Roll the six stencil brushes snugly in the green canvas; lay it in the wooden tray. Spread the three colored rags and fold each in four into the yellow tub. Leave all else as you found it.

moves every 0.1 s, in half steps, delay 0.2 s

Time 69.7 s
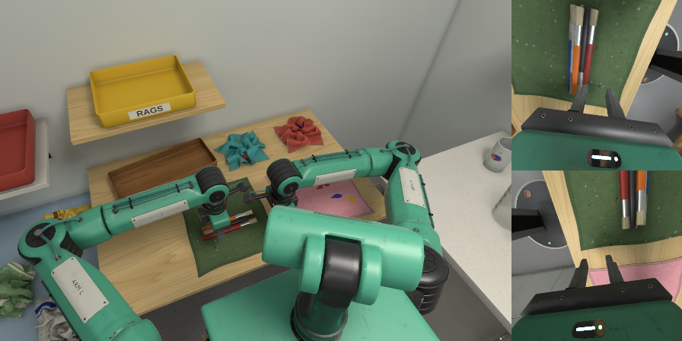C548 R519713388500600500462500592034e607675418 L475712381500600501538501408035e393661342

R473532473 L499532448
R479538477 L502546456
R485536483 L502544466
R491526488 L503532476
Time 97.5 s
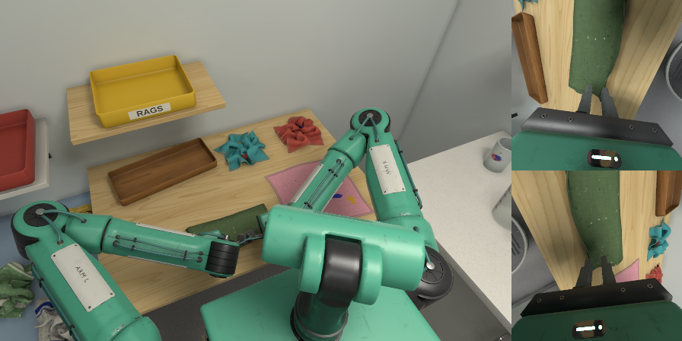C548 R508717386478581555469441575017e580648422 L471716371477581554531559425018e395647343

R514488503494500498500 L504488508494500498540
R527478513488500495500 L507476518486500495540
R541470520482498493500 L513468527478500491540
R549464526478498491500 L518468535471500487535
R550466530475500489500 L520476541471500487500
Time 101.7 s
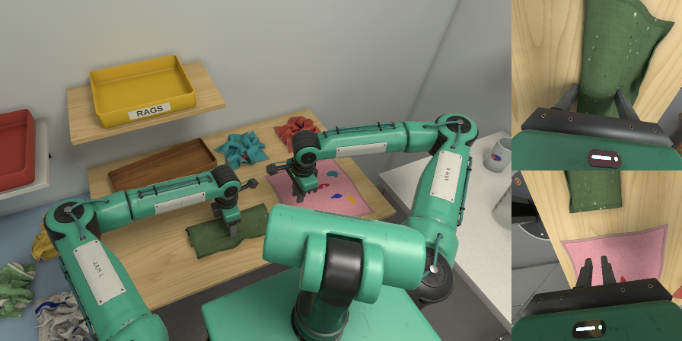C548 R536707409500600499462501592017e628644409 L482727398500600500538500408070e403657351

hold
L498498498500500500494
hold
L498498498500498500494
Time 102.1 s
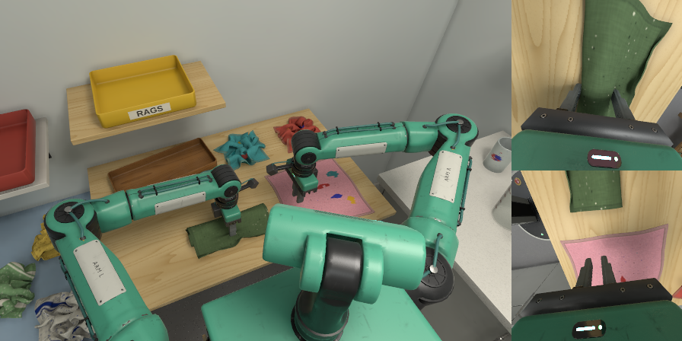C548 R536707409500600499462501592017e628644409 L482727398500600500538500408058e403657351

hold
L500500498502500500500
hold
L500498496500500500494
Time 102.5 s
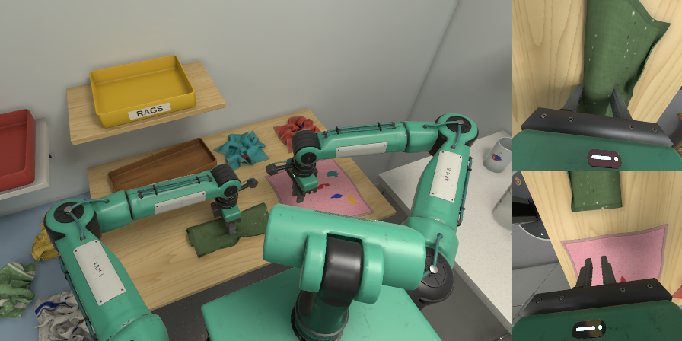C548 R536707409500600499462501592017e628644409 L482727398500600500539500408051e403657351

hold
hold
hold
L498488498504500500500
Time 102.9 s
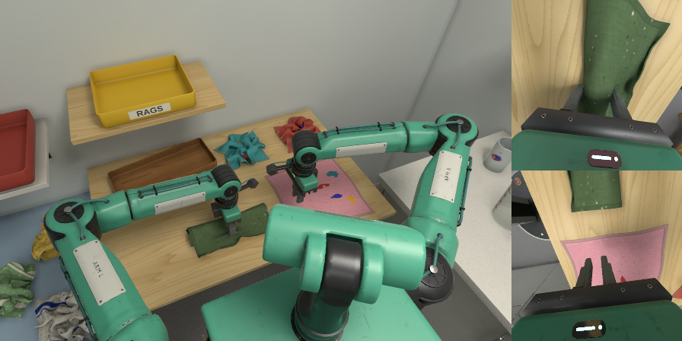C548 R536707409500600499462501592017e628644409 L482727398499600500539500408051e403657351

L498476498508500502500
L498466498510500504500
L496462498514500505494e496468494
L492462502518500507500
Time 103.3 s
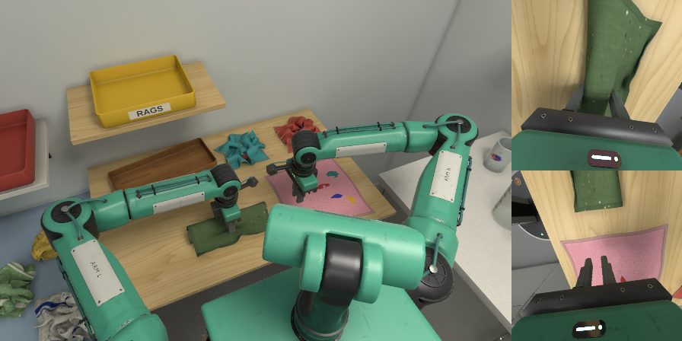C548 R536707409500600499462501592017e628644409 L482724398499600504539504408045e402655351

L488466505520498509494
L482470509523496511494
L479474511521496511494
L486482507512498505494
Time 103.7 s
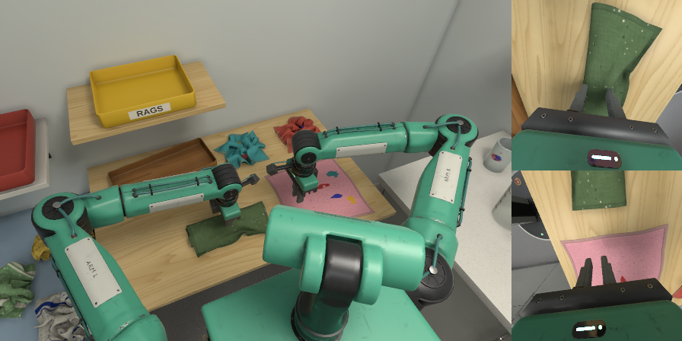C548 R536707409500600500462501592017e628644409 L480716399493598517539519410034e401649349

L496494500504500502494
L500498498500500500494
L500498498500500500494
L500498498500500500494
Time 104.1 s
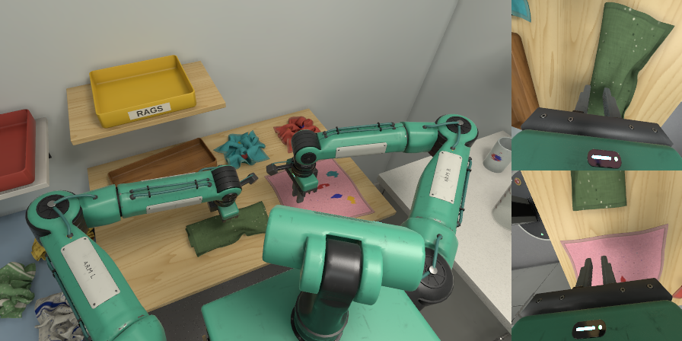C548 R536707409500600499462501592017e628644409 L478714400489596525539527412022e401646348

L500500496500500500494
L500498496500500500494
L498498498500500500496
L498498498500500500497
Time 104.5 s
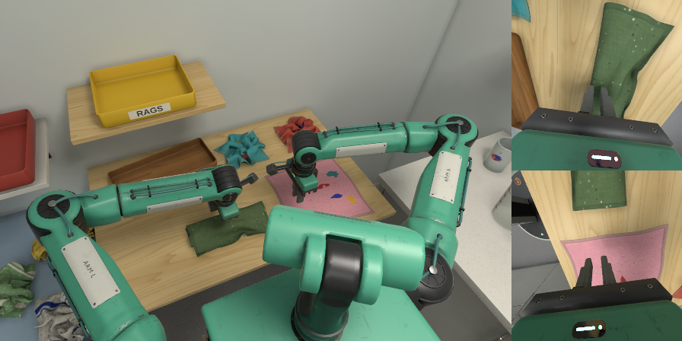C548 R536707409500600499462501592017e628644409 L478714400489596524539527412010e401646348

L500500498500500500497
hold
L500498496
hold
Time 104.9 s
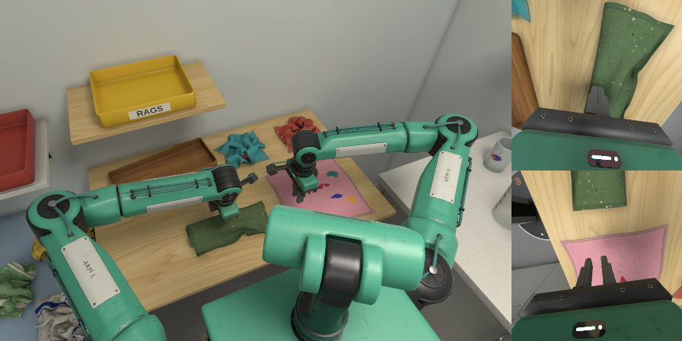C548 R536707409500600499462501592017e628644409 L478714401489596524539527412000e401646348

hold
hold
R482498495500500502540 L490498493498500496540
R462500494498500504540 L481498487496502494540
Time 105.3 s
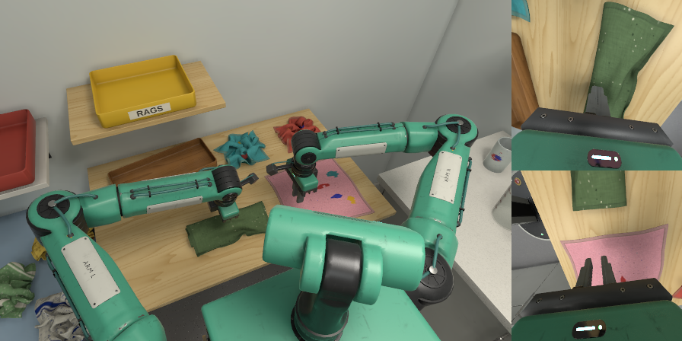C548 R536707409500600499462501592017e628644409 L478714400489596524539527412000e401646348

R439502491498500506540 L473500481492502490540
R427502490498500506540 L469500478487502489540
R423504488496500508534 L469500478487502487540
R425506490496500508500e441504523 L475502481487502487528
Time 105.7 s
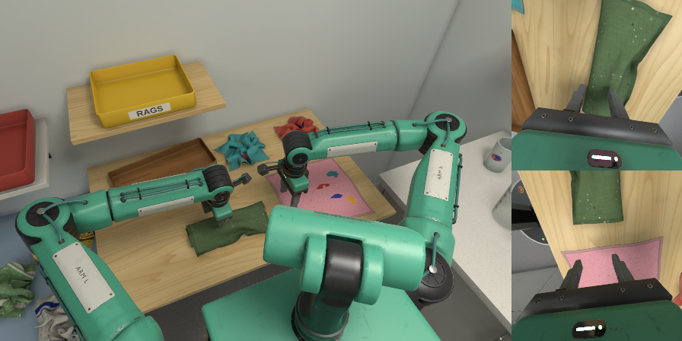C548 R527708408497600498462500592067e622644412 L474714398494598520539520410053e397647344

R425510490498500508500e437504521 L481502485487502487500
R425512490498500506500e431504519 L485500489487502489500
R421516488 L490502491489502489500
R421522488500500502500 L494506494492502490500
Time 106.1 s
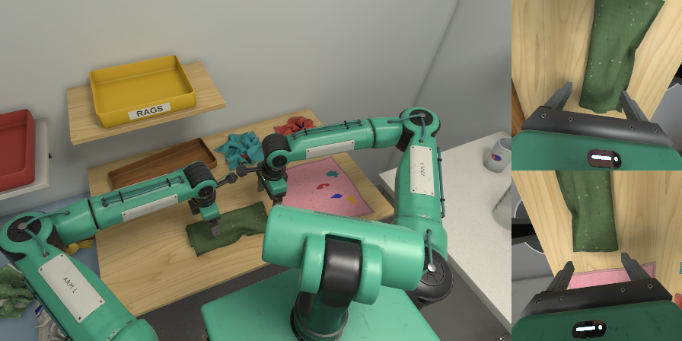C548 R510710406492600496462500592091e609645417 L468714394504599510539508408092e390650338

R441530491 L496516496494502494500
R470536493 L500524498
R492536496 L504524498
R500532498 L504518498
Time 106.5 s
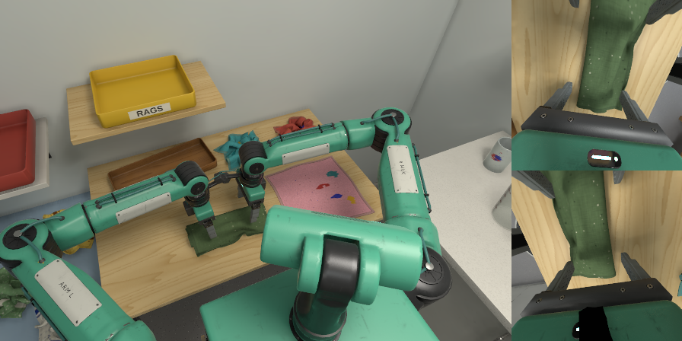C548 R496715405491599496462501592091e593648421 L467717394510599504538500408092e388653336

R502516500 L502510498
hold
R500498498
hold
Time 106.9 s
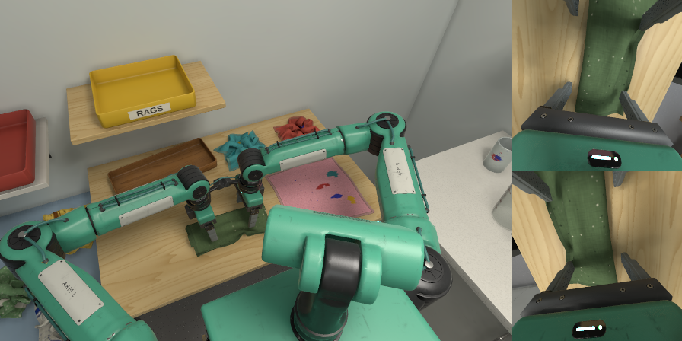C548 R495721405491599496462500592091e591652421 L467720394510599504538500408092e388656336

R502500498
R502504498 L500502498
R502508498 L500508498
R500514498e496502500 L500516498e500506504
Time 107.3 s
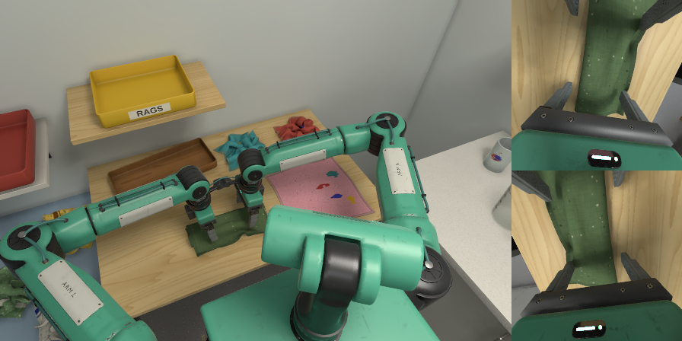C548 R495721405491599496462500592091e591652421 L467720394510599504538500408092e388656336

R500518498 L502518498e500504502
R502520498 L502518498
R502518498 L502516498
R502514498 L502514498
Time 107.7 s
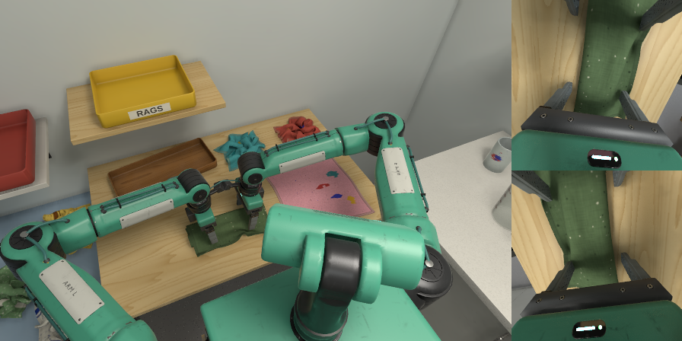C548 R495725404491599496462500592091e590652422 L467724394510599504538500408092e388657336

R500508498 L502508498
R500504498 L500504498
hold
hold
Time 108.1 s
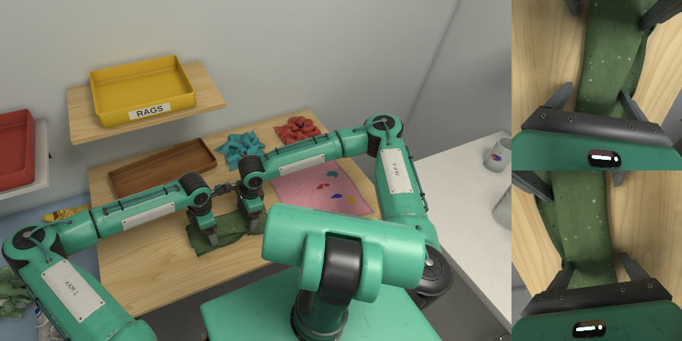C548 R495728404491599496462500592091e590654422 L467727394510599504538500408092e388658336

hold
R502500500502500502460 L502498498500500500460
R502498500502500502460 L502498498500500500460
R502500498500500500460 L502498498500500500460
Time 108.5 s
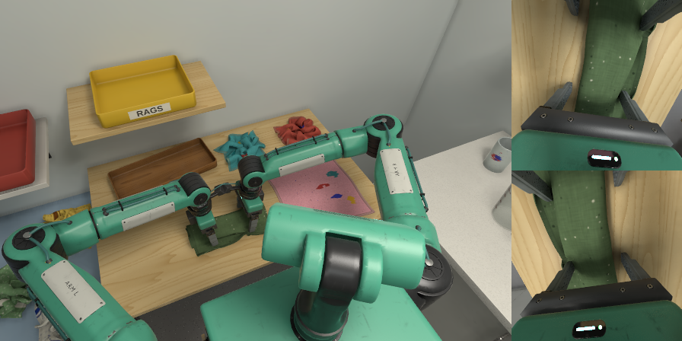C548 R495728404490599496462500592091e590654422 L467727394510599504538500408092e388658336

R500500498500500500460 L500498500500500500460
R500500498500500500490 L500498500500500500490
R500500498500500500490 L500502498500500500490
R500500498500500500490 L502502498500500500490
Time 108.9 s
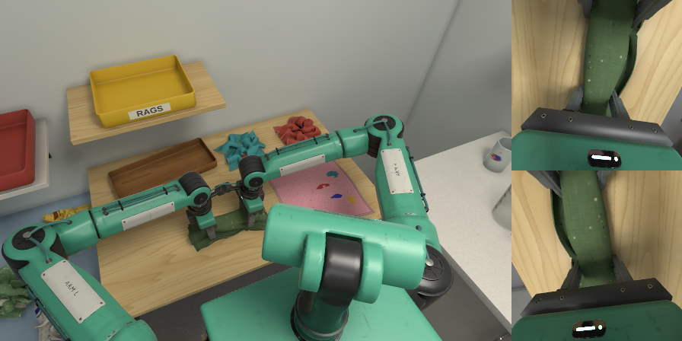C548 R495728404490599496462500592054e591654422 L467727394510599504538500408046e388658336

R500500498500500500490 L502502498500500500490
R500500500502500500490
R498504502502500500490
hold
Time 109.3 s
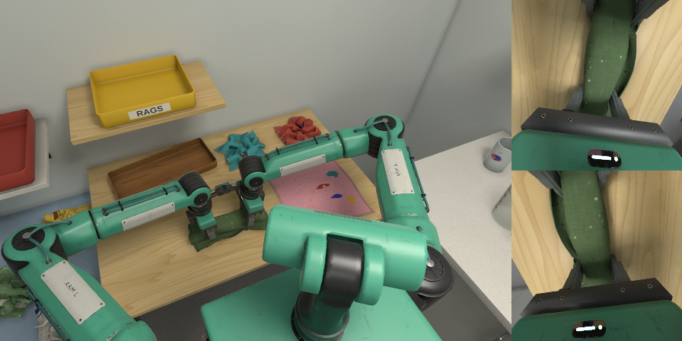C548 R496727404490599496462500592049e591654422 L467727393510599504539500408045e388658336

L502502498
hold
hold
hold
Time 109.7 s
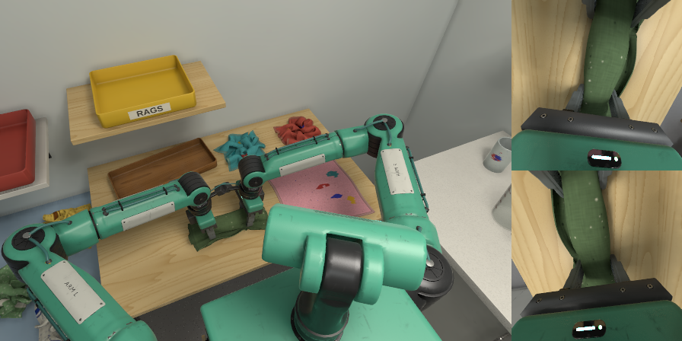C548 R495727404490599496461500592048e590654422 L467727394510599504539500408045e388658336

hold
hold
hold
hold
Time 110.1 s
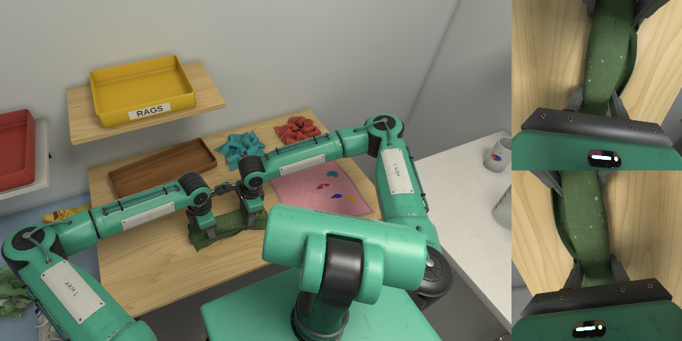C548 R496727404491599496461500592048e590654422 L467727394510599504539500408045e388658336

hold
hold
hold
hold
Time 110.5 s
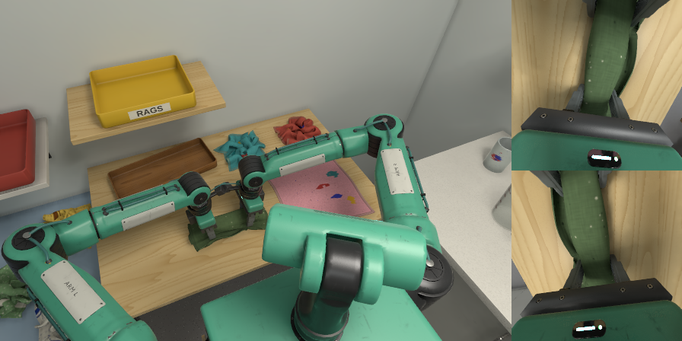C548 R496727404491599496461500592048e590654422 L467726394509599504539500408045e388658336

hold
hold
hold
hold
hold
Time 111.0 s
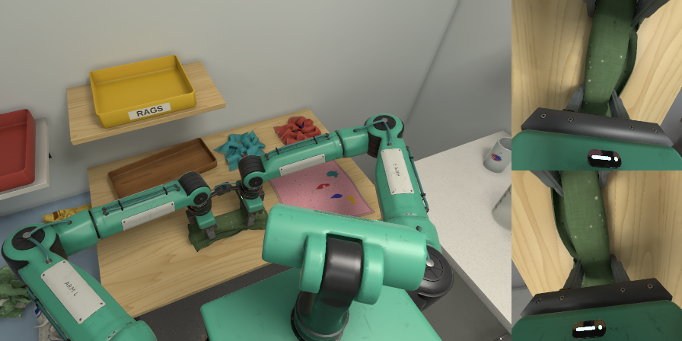C548 R496727404491599496461500592048e590654422 L467726394509599504539500408045e388658336

hold
hold
hold
hold
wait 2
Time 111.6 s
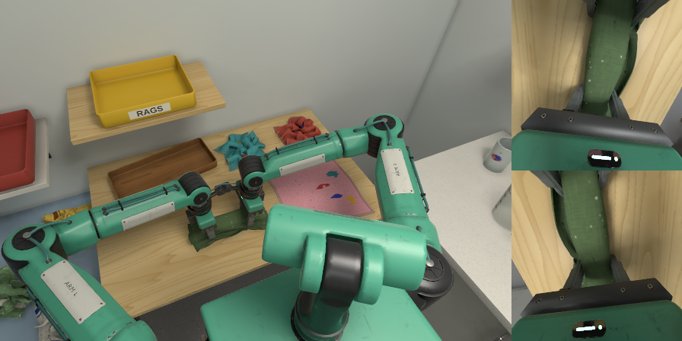C548 R496727404491599496461500592048e590653422 L467726394509599504539500408045e388658336

R498504500498500500500
R498502500 L504500498498502498500
R498500500496500500500 L504498498496502496500
R498500500494500498500 L504498500494502496500
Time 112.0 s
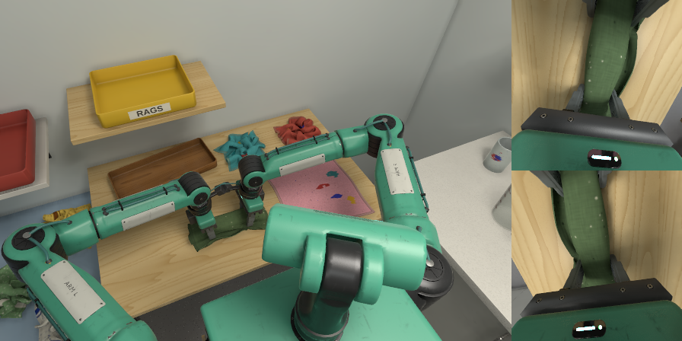C548 R496727404491599495461501592048e590654422 L467726394509599504539500408045e388658336

R500500498494502498500 L506498498494502496500
R496498504496502498490 L500494504496502496490
R495498510494502498490 L498494510496500496490
R498496504494500498490 L500494502494500496490
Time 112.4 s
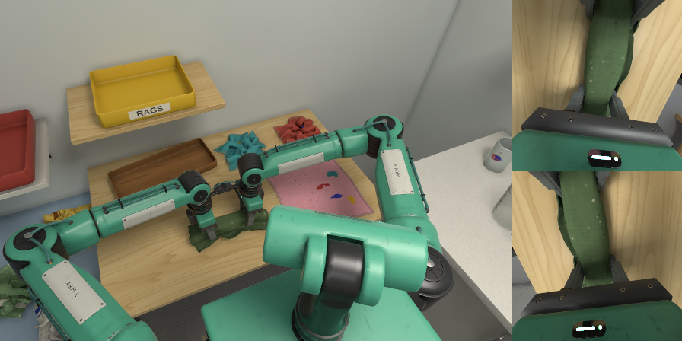C548 R496727403492599491461505592046e590654422 L468726392512599499538495408043e389659337

R498496506496502500500 L500492504494500498500
R498496504494502498500 L502494502494502498500
R500494502494500496500 L502494498494502496500
R500494500494500496500 L502494498494500496500
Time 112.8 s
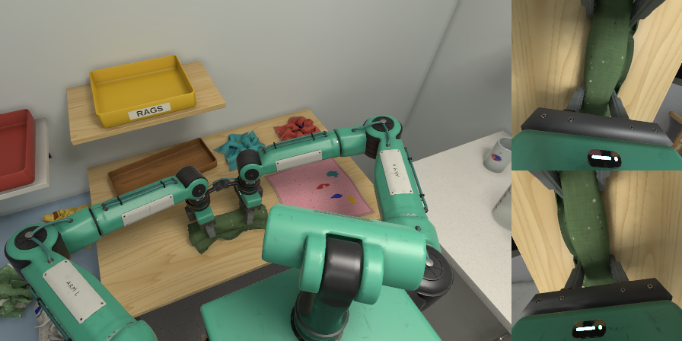C548 R495726404494599486462510592045e590655422 L467725394514599495538490408043e389659337

R498494500494502498500 L502494498494500496500
R500496502494502498500 L502494500494502496500
R500496502494502498500 L502494500494502496500
R498496502494502496500 L500494500494500496500
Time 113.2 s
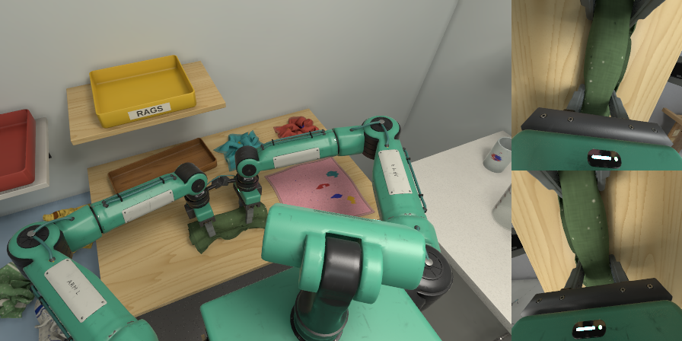C548 R495725404496598481462516591045e589655422 L467724394516598490538484409043e390659338

R498494500494500496500 L500496498494500496500
R500494500496500498500 L502496498494500496500
R500496500496502498500 L502496498494500498500
R500496500
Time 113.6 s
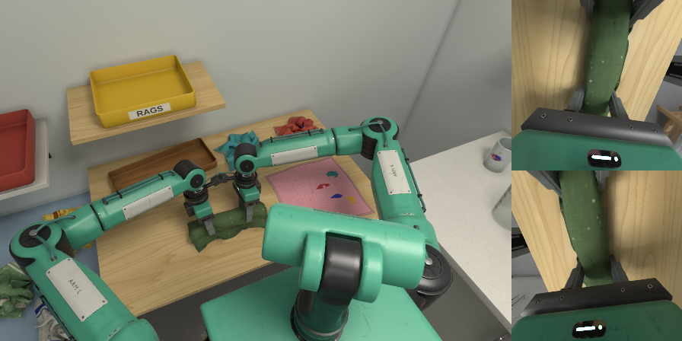C548 R495725405498597476462522590045e588656422 L467724394518597485537479409043e390660339

L502498498498502498500
hold
hold
hold
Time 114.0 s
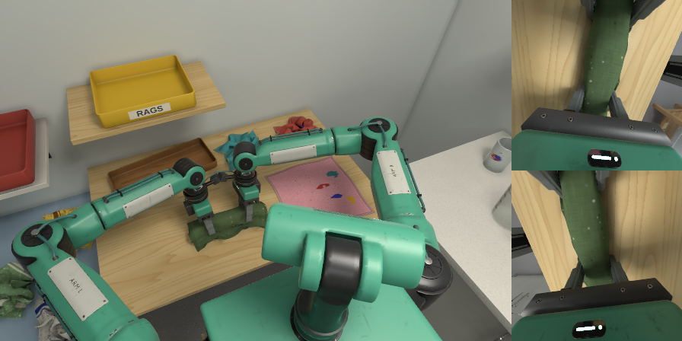C548 R495724405499596474462524589045e587656422 L467724394519597482537476410043e391660339

hold
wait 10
R500496500498502498500 L502494498498500498500
R500494500494502498500 L502492498494500498500
R500492498492500496500 L502492496490500496500
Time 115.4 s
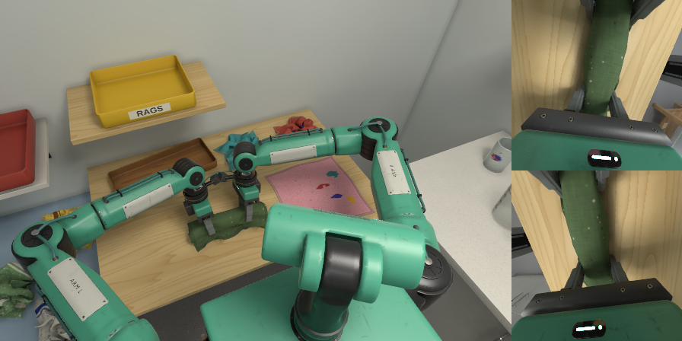C548 R495724405499596473462524589045e587656422 L468724394519596482537476410043e391660339

R500490498490500495500 L502490496488500495500
R500488498488502495500 L500488496488500495500
R502488498488502495500 L502488496488500495500
R502490498488502495500e486500501 L502488496488500495500
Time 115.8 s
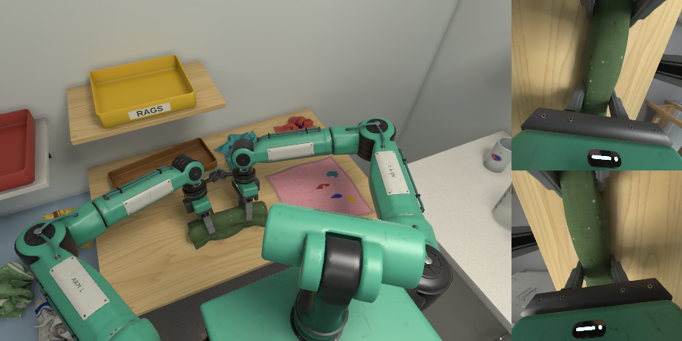C548 R495723405502594467463532587045e586657422 L468722394522594475536468413043e392661340

R502490498488502495500 L502490496488500495500
R502490498490502495500 L500490496488500495500
R502492496490502495500 L500492496490500495500
R502494498492500494500 L502492496492500496500
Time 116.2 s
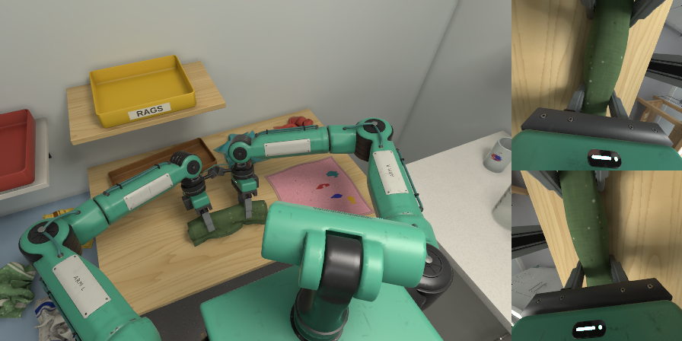C548 R495721404506590458464541584045e584657422 L468720393525591466535459416043e393661342

R502496498496500496500 L502494498494500498500
R502496498498502498500
hold
hold
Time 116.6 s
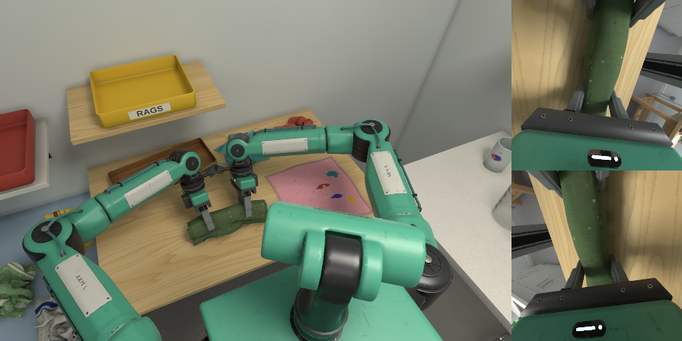C548 R495720404508588453466547581045e583658422 L468719393527588461534453418043e394662343

hold
hold
hold
hold
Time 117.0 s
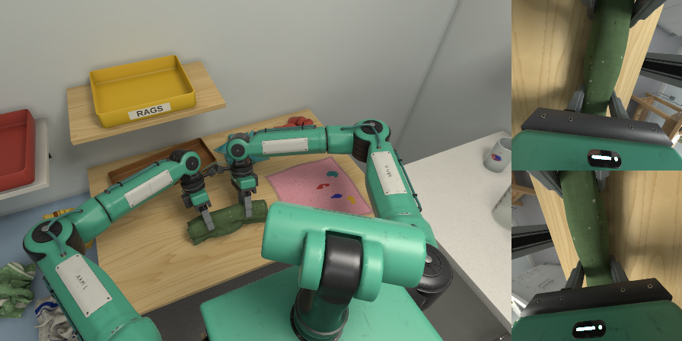C548 R495720404508588453466547581045e583658422 L468719393527588461534453418043e394662343

hold
hold
hold
hold
hold
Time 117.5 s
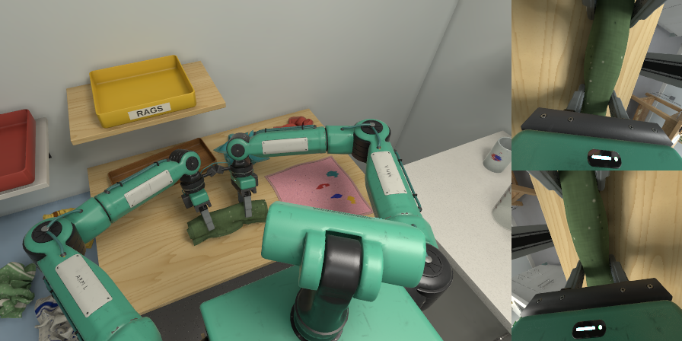C548 R495720404508588453466547581045e583658422 L468719393527588461534453418043e394662343

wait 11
L500496496
hold
hold
hold
hold
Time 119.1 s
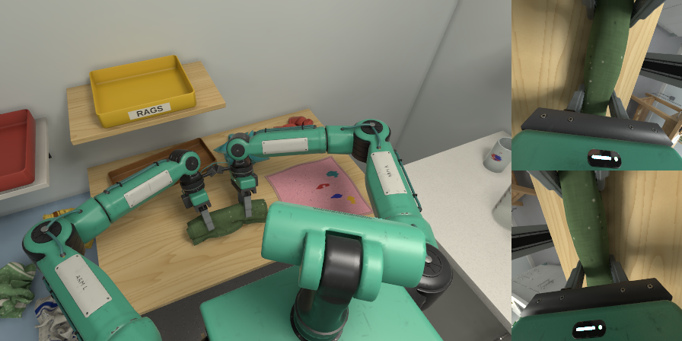C548 R495720404508588452466547581045e583658422 L468719393527588461534453418043e394662343

hold
hold
hold
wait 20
R500496500506500500500 L500496498504500502500
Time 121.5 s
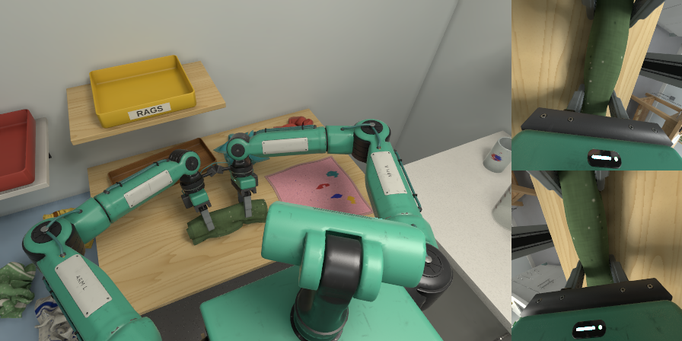C548 R495720404508588452466547581045e583659422 L468719393527588461534453418043e394662342

R500494502510500504500 L500492500508500504500
R498490502516500505500 L498488500514500505500
R496488504518500507500 L496486502518500507500e492478492
R492486504520500507500e504480500 L492486502518500507500
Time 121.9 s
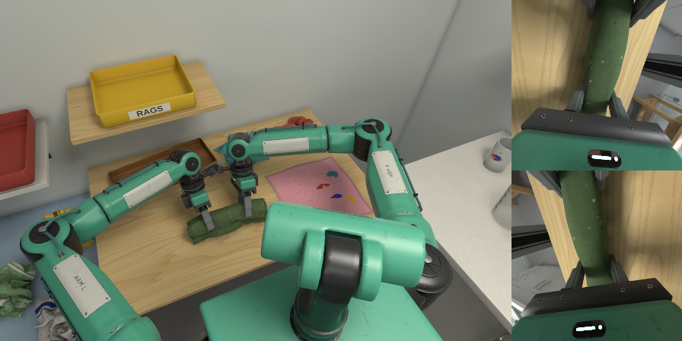C548 R495719405506590457465543583045e584658422 L467718394526590465535458417043e393661342

R492486506520500507500e500476498 L490486504518498507500
R488488509520498509500 L488486505520498509500
R488490509520498509500 L488490505518498509500
R489484511520500507500 L488486509518500509500
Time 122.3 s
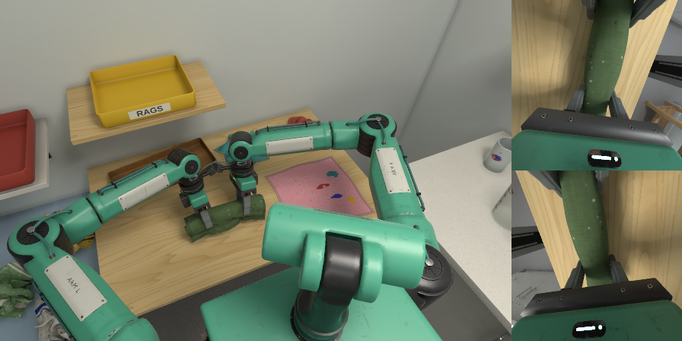C548 R493717406501596470462528588045e585653422 L466716395521596479538472412043e391657339

R489490511520500507500 L488490507518500509500
R487490511520500509500 L486490507518498507500e491482488
R485490513520500509500 L484490509520498507500
R485490513520500509500 L484490509520498509500
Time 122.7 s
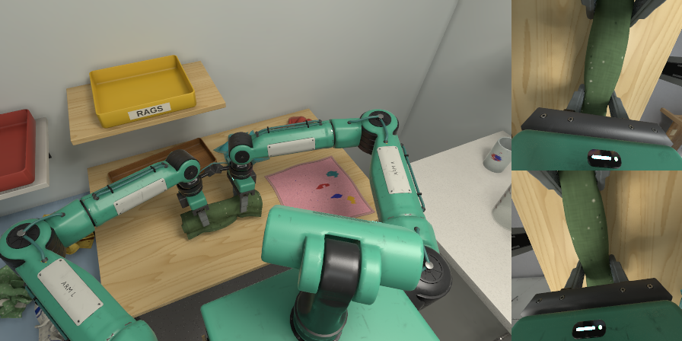C548 R490715408495599485459512591045e585650422 L463714397514599493540488409043e388654336

R485492513520500509500 L484492509518498509500
R481490517520498509500 L481492511518498509500
R477492517520498509500 L479492513518498509500
R475492517520498509500 L475492513517498511500
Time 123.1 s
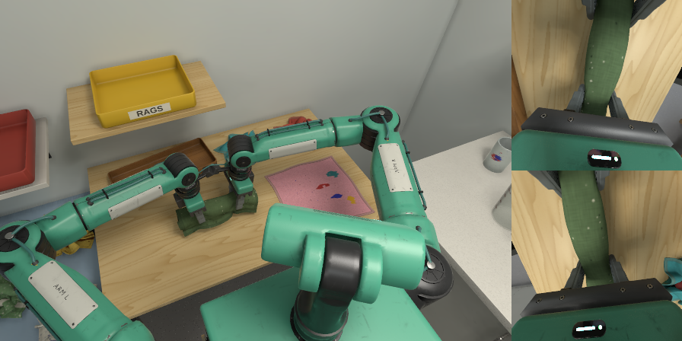C548 R487713411489599499458496591045e585646421 L460712399509599508542504409043e386651333

R473490519520498509500 L473490513519498511500
R471490521518498509500 L473492515518498509500
R467490524518500509500 L471492517518498509500
R465492524521500511500 L469494518518496509500
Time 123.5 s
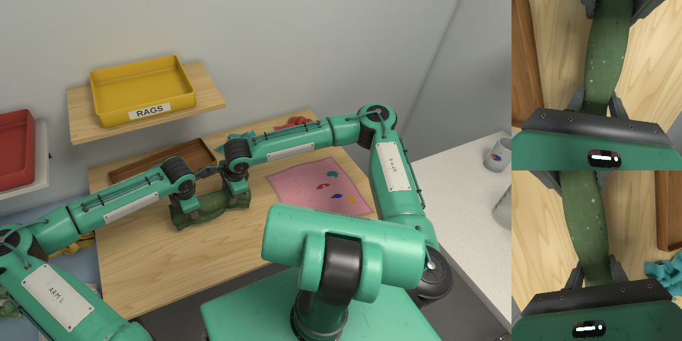C548 R481712415482597513456480588045e582645421 L454711403501598522543520412043e384649330

R465492524521498511500e480494499 L469494518518498509500
R467492526521498511500e480496499 L469494520518498509500
R465492526521498511490e478500499 L467492522519498511490
R469498524518498509465e478504499 L471496521516498509466
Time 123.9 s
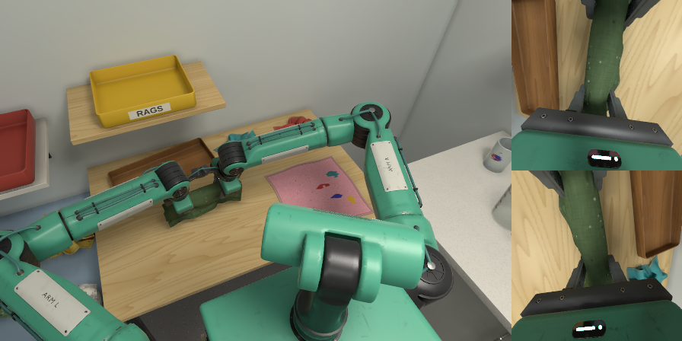C548 R473710421474593526457465583035e578644421 L447710407494593535543534416033e381649326

R483498513 L483498513510498505500
R496498502
hold
hold
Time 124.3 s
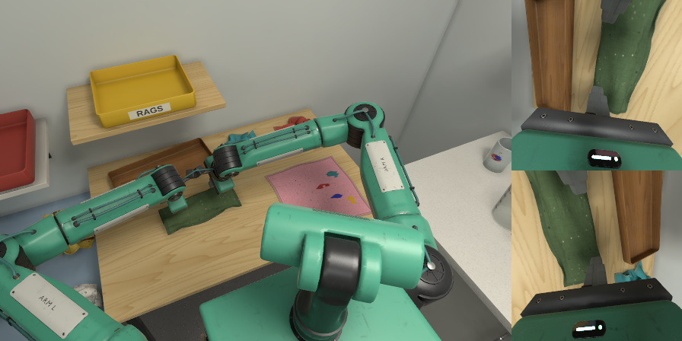C548 R468710425470589535458454578000e575643421 L441709411489589544542545421000e380649324

hold
hold
hold
hold
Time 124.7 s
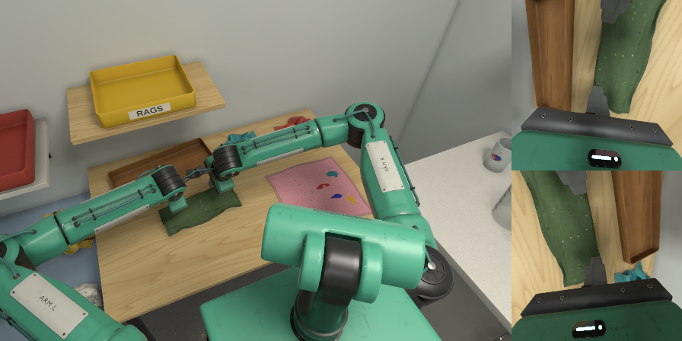C548 R468710425470588535458454578000e575643421 L441709411488589544542545421000e380649324

hold
hold
R504502498494500496540 L504502498494500496540
R508506496486500493540 L506506498486500493540
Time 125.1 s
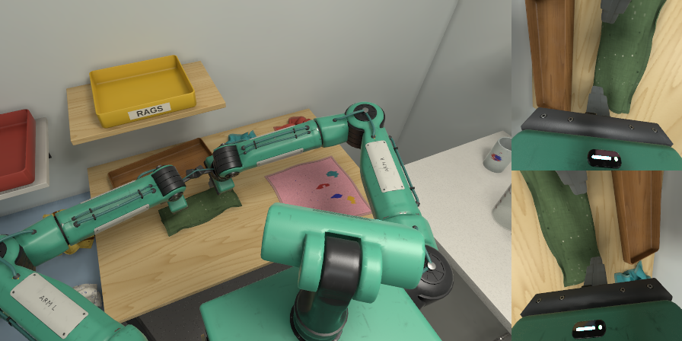C548 R468710425470589535458454578000e575643421 L441709411488589544542545421000e380649324

R510512494477500489540 L508512496479498489540
R510516496473500485540 L508518496475498487540
R508522494471498485540 L508522496471500485540
R506526494471498485540 L506524496471500483538
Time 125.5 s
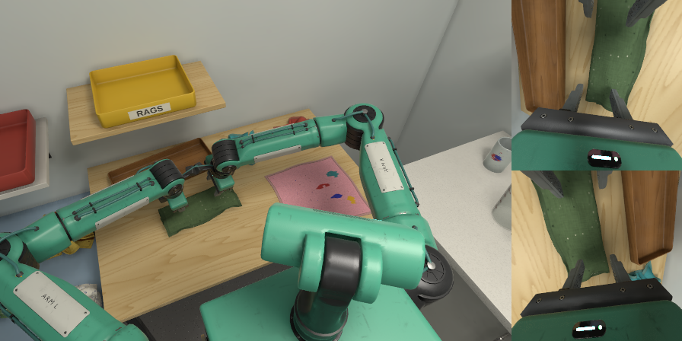C548 R469712424476594524456467583059e574645421 L442712411494594533545532417061e381650325

R506528494473500485500 L504526496473498485500
R504526496475500487500 L504528496477498487500
R502524496481500489500 L504524496481500489500
R502518498488500493500e480512497 L502516496488500493500
